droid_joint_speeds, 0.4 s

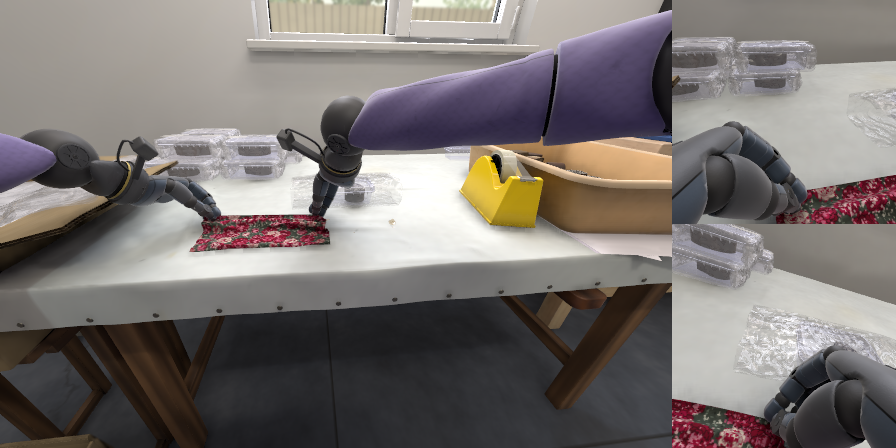R joints 85 6 -90 56 46 -55 92, 706 -14 787, 7 35 -93, 94 -34 -6, 0, tips 18 42 102, 26 45 106, 7 46 106. L joints 70 34 -67 64 75 -34 41, 709 190 787, 5 -62 -78, -99 -11 3, 0, tips 17 -39 106, 26 -42 107, 7 -42 107. Torso joints 246. Head -6 27. Camera 263 -8 988, 88 -9 -47, -10 -100 0

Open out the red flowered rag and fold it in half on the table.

[0.00, 0.02, 0.00, 0.01, 0.00, 0.00, 0.00, 1.00, 0.000, 0.000, 0.000, 0.000, 0.000, 0.000, 0.000, 0.000, 0.000, 0.00, -0.02, 0.00, -0.01, -0.02, 0.01, 0.02, 1.00, 0.000, 0.000, 0.000, 0.000, 0.000, 0.000, 0.000, 0.000, 0.000, 0.000, 0.00, 0.00]
